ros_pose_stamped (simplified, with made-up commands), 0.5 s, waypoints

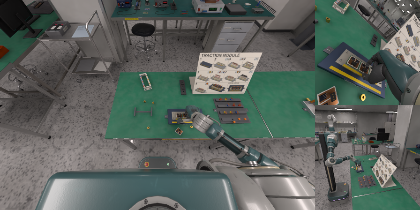R 410 -200 37, 9 -1 -100, 100 0 9, 12, tips 15 28 124, 16 65 126, 7 44 74, -10 41 66, -21 39 59. Base. Head 0 60. Camera 118 -4 690, 50 0 -87, 0 -100 0
pose: {position: {x: 0.4098, y: -0.2002, z: 0.0374}, orientation: {x: 0.706, y: 0.707, z: 0.027, w: 0.037}}
gripper: {position: 0.0115}
thumb: {thumb_x: 0.0151, thumb_y: 0.0278, thumb_z: 0.1242}
index: {index_x: 0.0155, index_y: 0.0652, index_z: 0.1256}
middle: {middle_x: 0.0067, middle_y: 0.0435, middle_z: 0.0742}
ring: {ring_x: -0.0095, ring_y: 0.0406, ring_z: 0.0658}
little: {little_x: -0.0215, little_y: 0.0393, little_z: 0.0594}
base: {forward: 0.0000, left: 0.0000, turn_left: 0.000}
head: {pan: 0.002, tilt: 1.050}

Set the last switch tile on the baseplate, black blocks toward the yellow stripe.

pose: {position: {x: 0.4041, y: -0.1980, z: 0.0612}, orientation: {x: 0.650, y: 0.758, z: 0.031, w: 0.035}}
gripper: {position: 0.0117}
thumb: {thumb_x: 0.0151, thumb_y: 0.0270, thumb_z: 0.1243}
index: {index_x: 0.0155, index_y: 0.0648, index_z: 0.1256}
middle: {middle_x: 0.0066, middle_y: 0.0435, middle_z: 0.0736}
ring: {ring_x: -0.0095, ring_y: 0.0406, ring_z: 0.0659}
little: {little_x: -0.0211, little_y: 0.0393, little_z: 0.0588}
base: {forward: 0.0001, left: 0.0000, turn_left: 0.000}
